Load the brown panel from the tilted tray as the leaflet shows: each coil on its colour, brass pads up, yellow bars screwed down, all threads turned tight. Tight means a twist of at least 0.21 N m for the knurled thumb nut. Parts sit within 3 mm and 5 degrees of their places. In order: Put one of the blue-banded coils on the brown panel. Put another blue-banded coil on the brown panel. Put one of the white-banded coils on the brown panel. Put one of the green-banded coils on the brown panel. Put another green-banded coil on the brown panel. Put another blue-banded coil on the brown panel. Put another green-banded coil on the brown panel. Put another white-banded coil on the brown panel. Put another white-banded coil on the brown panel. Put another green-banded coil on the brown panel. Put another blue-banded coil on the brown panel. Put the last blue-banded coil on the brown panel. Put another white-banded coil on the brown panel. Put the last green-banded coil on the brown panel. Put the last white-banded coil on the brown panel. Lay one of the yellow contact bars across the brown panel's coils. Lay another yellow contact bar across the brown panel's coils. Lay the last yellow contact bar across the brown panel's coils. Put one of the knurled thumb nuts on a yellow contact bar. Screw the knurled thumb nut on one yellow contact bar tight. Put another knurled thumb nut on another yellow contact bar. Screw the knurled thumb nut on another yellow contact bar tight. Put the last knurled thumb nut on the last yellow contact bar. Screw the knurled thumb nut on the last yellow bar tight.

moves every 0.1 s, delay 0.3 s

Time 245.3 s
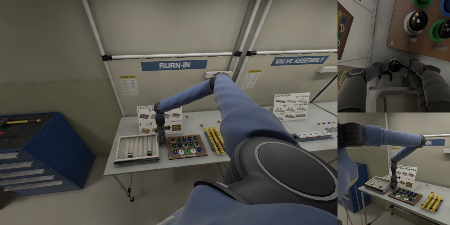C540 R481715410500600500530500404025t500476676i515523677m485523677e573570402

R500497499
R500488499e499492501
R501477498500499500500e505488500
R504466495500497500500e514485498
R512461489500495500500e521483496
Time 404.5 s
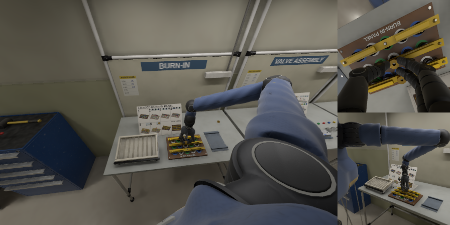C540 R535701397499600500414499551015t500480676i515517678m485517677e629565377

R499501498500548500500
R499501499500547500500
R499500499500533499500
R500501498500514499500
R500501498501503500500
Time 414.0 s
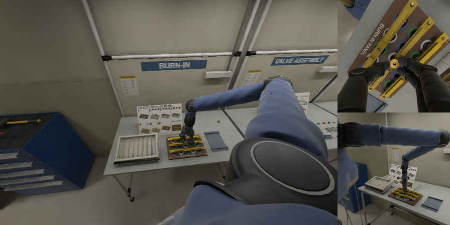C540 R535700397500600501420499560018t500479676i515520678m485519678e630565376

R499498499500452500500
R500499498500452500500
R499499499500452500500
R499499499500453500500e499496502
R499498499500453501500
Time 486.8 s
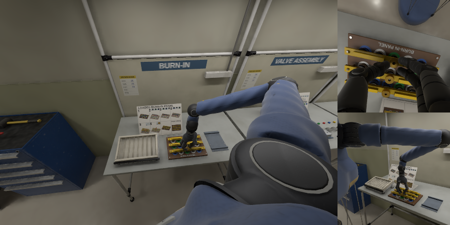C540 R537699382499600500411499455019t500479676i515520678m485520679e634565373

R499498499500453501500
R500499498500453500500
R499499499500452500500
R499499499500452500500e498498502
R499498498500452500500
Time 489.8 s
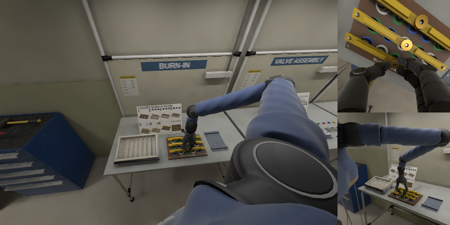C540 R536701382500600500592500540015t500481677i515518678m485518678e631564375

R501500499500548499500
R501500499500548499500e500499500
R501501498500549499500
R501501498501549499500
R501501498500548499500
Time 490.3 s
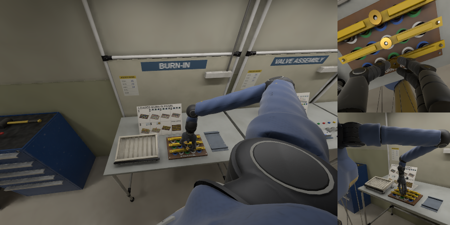C540 R536701382500600499588499453016t500480677i515518678m485518678e631565375

R501500498500548500500t500501500i500501500
R501501498500549500500e503498498
R501501498500549499500
R501500498500548499500
R500500497500548500500t500502499i500501500
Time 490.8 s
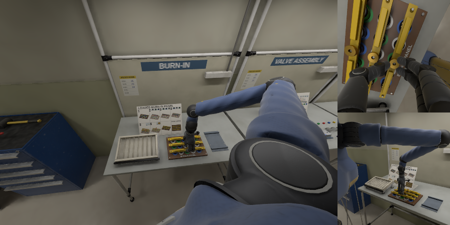C540 R536701383500600499518500402016t500479677i515518678m485518678e632565374

R501501497500549500500
R501501497500549499500
R500500497500548499500
R500500497500548500500t500501500e501498499
R500500497500548500500t500503499i500498499m500498499
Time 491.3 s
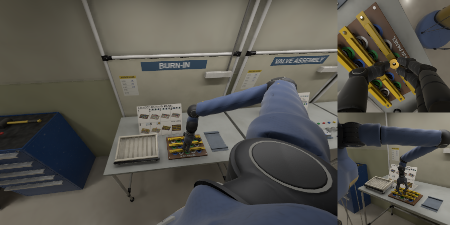C540 R537701383499600500435500424016t500479676i515518678m485518678e633565374

R500500497500549500500t500505498i500496499m500496499
R500501496500549500500i500497499
R500500497500548500500
R500500497500548500500m500499500
R499500497500549500500t500504499
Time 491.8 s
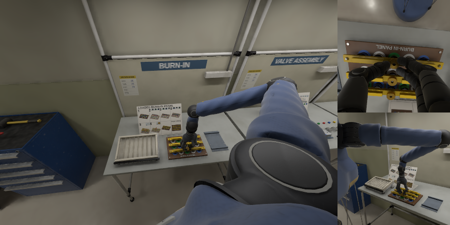C540 R537701382499600501400499503015t500480676i515517677m485516677e633565373

R499500497500549500500m500498499e500499500
R499500497500548500500
R499500498500548500500
R499500498500548500500
R498500498500547500500
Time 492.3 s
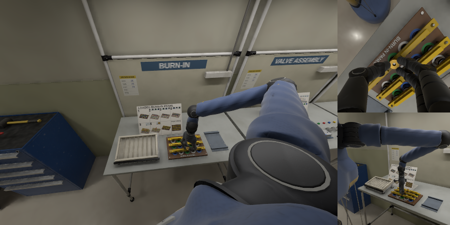C540 R537701382500600501440499580014t500480676i515517677m485517677e633565373

R499500498500533500500
R499500498500514500500
hold
hold
R499497498t500502500m500498500
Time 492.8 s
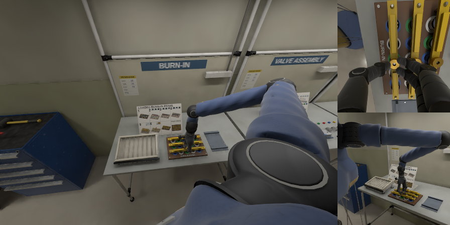C540 R536701382500600500500500600014t500481676i515517677m485517677e633566373

R499494498500497500500t500501500i500499500m500499500
R500494498500480500500t500499500i500501500m500501500e502494499
R501497498500462500500
R500498499500454500500t500499500
R500499499500453500500t500499500i500502500m500502500
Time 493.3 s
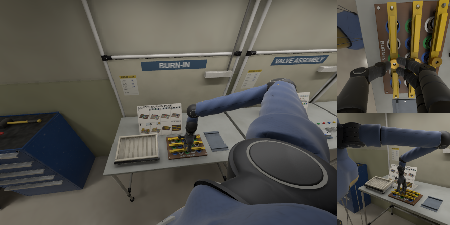C540 R536700382500600500488500599013t500482676i515516677m485517678e633566373

R500498499500453501500
R501498499500452501500t500498501i500502501
R500499499500452500500
R500499499500453500500m500501501e500498500
R500499499500453500500
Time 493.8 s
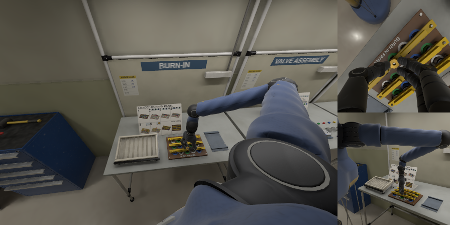C540 R537700382499600500416499554017t500480676i515519678m485519678e634565372

R499498500500452500500
R500498499500452500500
R500498499500452500500e501497500
R500499499500453501500
R499499499500453501500
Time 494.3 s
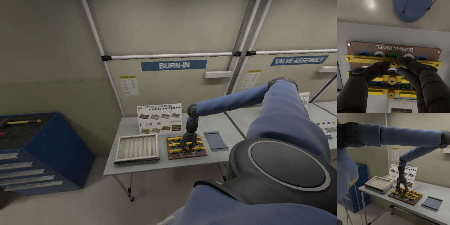C540 R537700382499600500405499468019t500479677i515520678m485520678e634565373

R499499498500452500500
R499498499500452500500
R499498499500453500500e500498501
R499499499500453500500
R499498499500452500500
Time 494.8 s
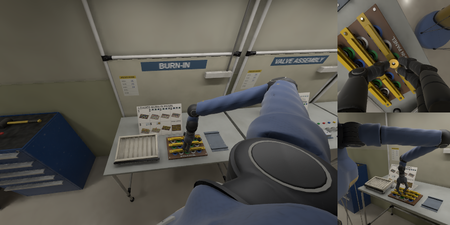C540 R537700382499600499465499406019t500479677i515520678m485520678e633565373

R499498498500452500500
R499499498500453501500e500497500
R499499498500453501500
R499498498500452500500t500501500i500499500m500499500
R500499497500452500500t500504499i500497499m500496499
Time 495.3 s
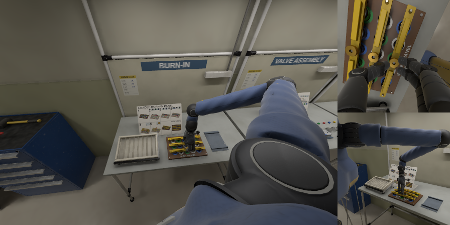C540 R536700382500600499551499414019t500479677i515520678m485520678e632564374

R499499498500453500500t500501500i500499500m500499500
R499498498500453500500t500501500i500499500m500499500
R499498498500452501500e501497499
R500499498500452501500
R500498499500453500500
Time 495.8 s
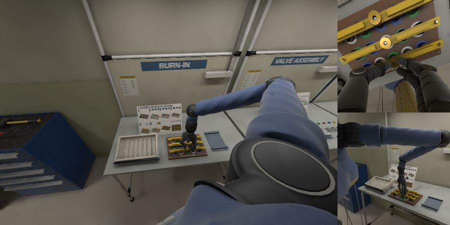C540 R536700382501600500599499486016t500481676i515519678m485518678e631564375

R500498498500453500500
R500499498500452501500
R501499498500453501500e503497497
R500498498500468500500
hold
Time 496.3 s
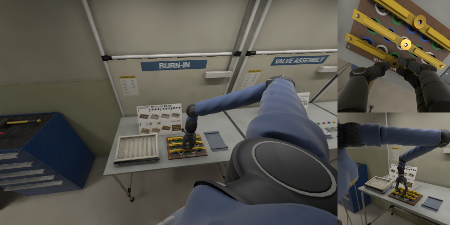C540 R536700382500600500573499568015t500481676i515518678m485518678e632564374

R500499498500498500500
hold
hold
R500502499
R500505499500504500500
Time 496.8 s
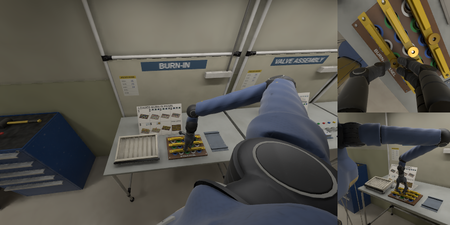C540 R537700382500600501551499586015t500481676i515518678m485518678e632563374

R499503499500520500500
R499500499500538499500
R500501500500546499500
R500501500501548500500
R500500499501549500500e500499499
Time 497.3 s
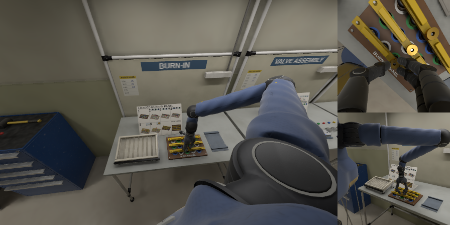C540 R536701382500600500573500568015t500481676i515518678m485519678e631564375

R500500499500549499500
R500500500500549499500m500499499
R501500499500548499500
R501500499501548500500
R501500499501549500500m500499500
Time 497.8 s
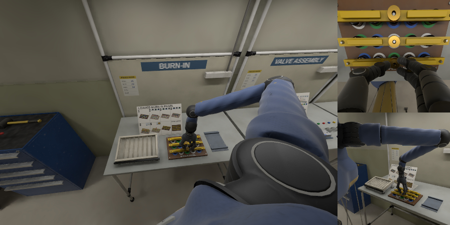C540 R536702382501600500599499486016t500480676i515518678m485519678e631565375

R501500499500549499500e501499500
R501500499500548499500
R501500499500548499500
R501500499500549500500i500499500
R501500498500549500500
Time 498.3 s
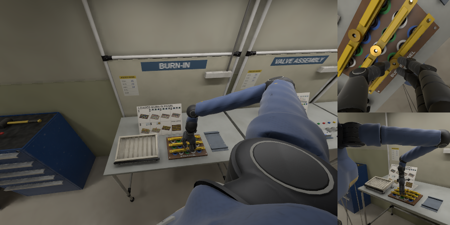C540 R536701383500600500552500414016t500480677i515518678m485518678e632565375

R501500498500548499500m500501500e503499499
R501500498500548499500t500502500
R501500498500549499500
R501500497500549500500
R501500497500548500500
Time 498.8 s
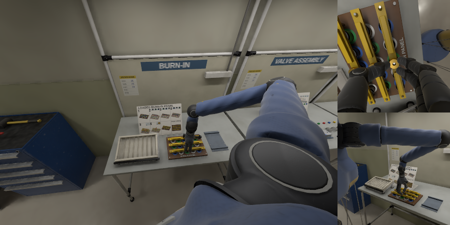C540 R536701383499600500466499406016t500480677i515518678m485518678e633565374

R501500497500548500500e501500498
R500500497500549499500
R500500497500549500500t500503499
R499500497500548500500m500499500
R499499498500548500500m500499500e501500499
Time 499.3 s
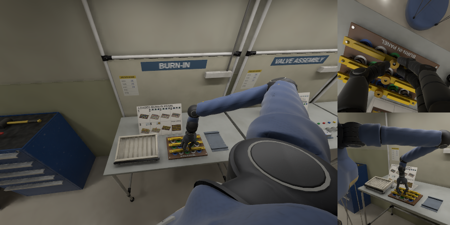C540 R537702382500600500405500468016t500480677i515518678m485519678e633566373

R499499498500549500500
R499500498500549500500
R499500498500549500500t500503499
R499500498500548500500e499499500
R498500498500548500500i500501500
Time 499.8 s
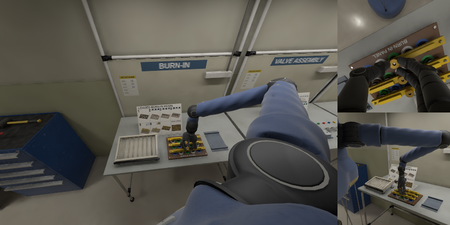C540 R537702382500600500416499554015t500480677i515517678m485519678e633566373

R498499499501549500500
R499500498501548500500t500502500
R499500499500533500500
hold
R499500499500503500500m500498500
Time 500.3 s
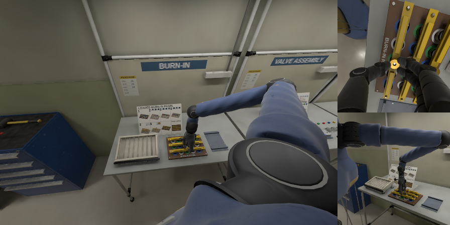C540 R537702382500600501489499599015t500481676i515518678m485519678e633567373

hold
Rt500501500
Rt500499500i500503501m500501500
R499497499t500489500i500512501m500510500
R499495499500499500500t500487499i500514500m500512499
R500495499500485500500t500489500i500509500
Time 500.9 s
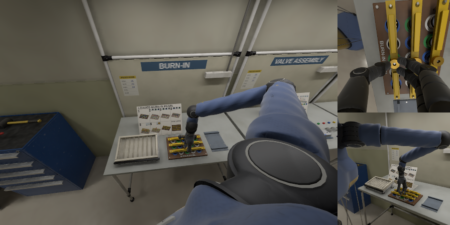C540 R537702382500600500501500600015t500481677i515519678m485519678e633567373

R500497498500466500500t500497500i500502500m500503500
R501498498500456500500e503496499
R501498498500454501500
R500498499500453501500
R500499499500453500500
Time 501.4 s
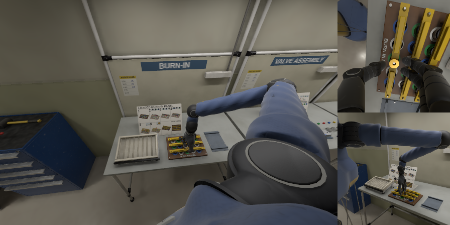C540 R537701382500600500460500592038t500469676i515530679m485529678e633566373

R500499500500452500500
R500498499500452500500e501496500
R500498499500452500500
R499498500500451501500
R500499499500451501500
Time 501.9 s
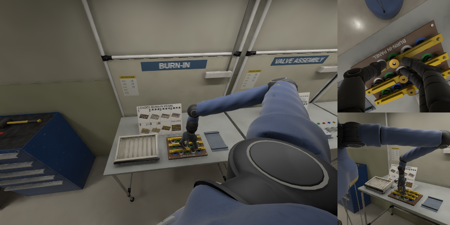C540 R537700382500600500404500527037t500470676i515529679m485529678e634565373

R500499499500452500500
R499499499500452500500
R498499499500452500500e500499501
R499498499500452500500
R499498499500452500500
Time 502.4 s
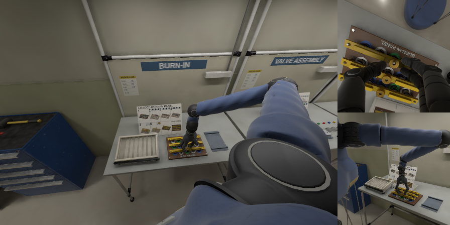C540 R537700382499600499420499440037t500470676i515529679m485529678e633565373

R499499498500451501500e500497500
R499499498500451501500
R499498499500452500500
R500498498500452500500
R499498499500452501500
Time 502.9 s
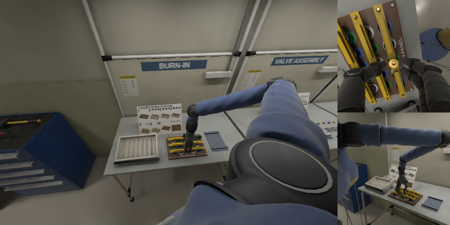C540 R536701382500600499498499400037t500470676i515529679m485529678e633565374

R499499499500464500500
R499499498500484500500
hold
hold
R500499499500500500500
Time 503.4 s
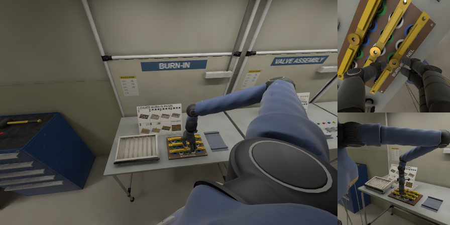C540 R536701382500600499562499421037t500470676i515529679m485529678e632565374

R499502500496500499500
R498506501493500499500
R498507501494500499500e492500507
R500506500
hold
Ri500499499
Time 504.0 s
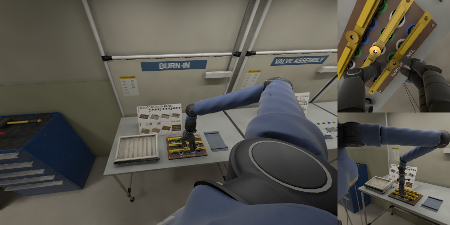C540 R536703383501600493562493422037t500470676i515529679m485529678e629566377

Rt500504500m500496500
Rt500512500m500488500
R500499499t500512500m500488500
Rm500492500
Rt500502498i500494499m500499498
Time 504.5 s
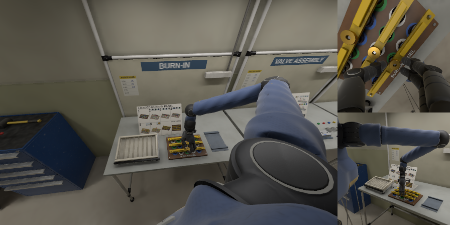C540 R536704383502600491562492422033t500472676i515529678m485527678e629566377

R500499498t500510495i500487497m500493496
Rt500519490i500481494m500486493
Rt500520491m500485494
Rt500522490i500486496m500483494
R500498500500503500500
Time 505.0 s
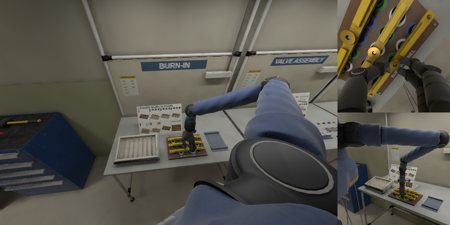C540 R536704383502600491562492422019t500479676i515523676m485519677e629566377

R500498502500509500500
R501498502501523498500t500521491
R501498501501536497500
R500498501501542496500m500481492
R500498500501541496500
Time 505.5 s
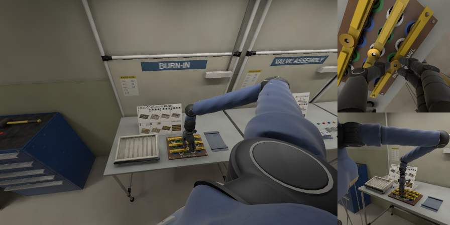C540 R536704383501600491548492412018t500481675i515522677m485520678e629566377

R500498500501529498500
R500498499501515499500e502497499
R499498499
hold
R499498499500501500500
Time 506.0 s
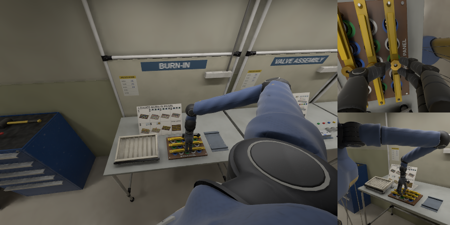C540 R536704384501600491492491401017t500482675i515522677m485521678e630566376

hold
Rt500514494i500489496m500486495
R499498497500500500500t500505498i500496499m500495499
R499498496500497500500t500499500i500501500m500501500
R499498496500491501500t500498500i500502500m500502500
R499499497500484501500t500498500i500504500m500504500
R500499497500474502500t500497500i500504500m500505500
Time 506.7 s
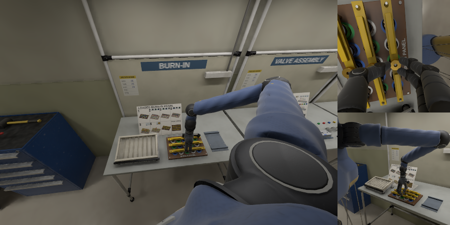C540 R536704383501600491493491401018t500480675i515522677m485520677e629566376

R499499498500464503500t500493500i500505500m500506500
R499498498499460503500t500492500i500502500
R499498498499462503500t500502501i500497501m500497501e499499501
R500499498500477502500t500510501i500490501m500489501
Ri500489500
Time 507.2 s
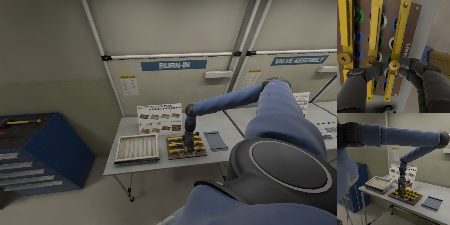C540 R536704383501600492539492408031t500473676i515528677m485526677e629566377

Rt500501500i500498499m500500499
R500499500500501500500t500505497i500493497m500499498
Rt500514493i500487494m500492495
Rt500522489i500480492m500484493
Ri500479492m500485494
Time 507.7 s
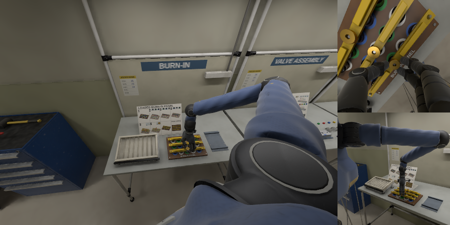C540 R536704383501600492562492422024t500477677i515526679m485520678e629566377

R500498499501501500500t500521491i500477492m500485495
R501498501501503500500
R501498503500508500500
R501497503501520498500
R501497502501531497500
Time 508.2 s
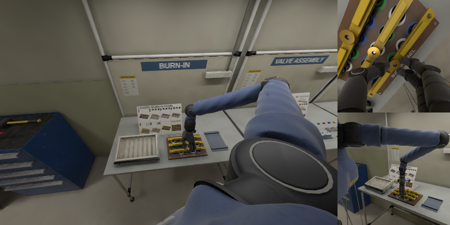C540 R536704383501600491561492421020t500480675i515526679m485518676e629566377

R502498501501535497500e503497498
R502498500501533497500t500517492i500482493m500484493
R501497500501523498500
R500497500501513499500
hold
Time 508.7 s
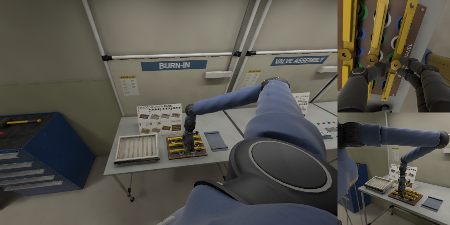C540 R536704384501600491519491402017t500482675i515523678m485519677e629566377

hold
R500498499
hold
R500497500500503499500
R500497500500507499500
R500498500500510499500
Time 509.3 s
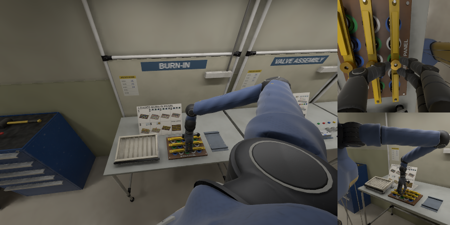C540 R536704384501600492504492400017t500482675i515523678m485519677e629566376

R500498499500510499500
R500498499500507499500
R499498499500505500500
Rm500481493
hold
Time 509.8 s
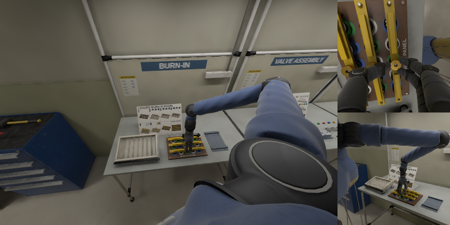C540 R536704384501600491494491401018t500481675i515522678m485520677e629566376

hold
R499498497500499500500t500509497i500492497m500490497
R499498496500497500500t500501500i500500501m500499500
R499498496500492500500t500499500i500502500m500502500
R499498496500485501500t500498500i500503500m500503500
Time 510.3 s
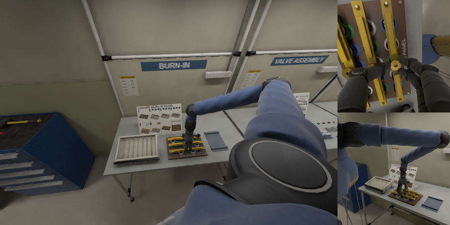C540 R536704384500600491492491401018t500481675i515522678m485520677e630566376

R500499497500474502500t500498499i500503499m500504500
R500499497500464503500t500495500i500505500m500505501
R499498498499460503500t500493501i500503500m500505501e499497502
R499498498499462503500t500501501i500495500m500497501
R499498499500477502500t500510501i500488500m500489500
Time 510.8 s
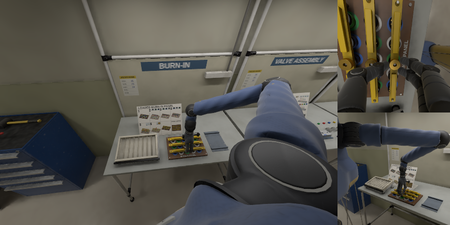C540 R536704383501600492524492403025t500477675i515526678m485523677e630566376

Ri500488500m500488500
R500499500500501500500t500500499i500497498m500500499
Rt500507495i500491495m500498497
Rt500516492i500484493m500491495
Rt500521490i500479492m500485493
